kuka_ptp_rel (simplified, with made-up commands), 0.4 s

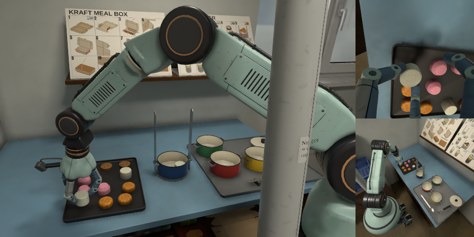R joints -53 49 79 -15 39 90, 371 507 65, 14 9 -99, 89 -44 9, 64, tips 0 -26 147, 55 32 146, -26 17 148. Torso joints 281. Base. Camera -277 431 545, 88 -31 -37, -32 -95 3

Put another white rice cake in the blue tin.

PTP_REL {A1 4.16, A2 -11.31, A3 8.51, A4 5.68, A5 2.96, A6 -23.55}
GRIP(49.4)
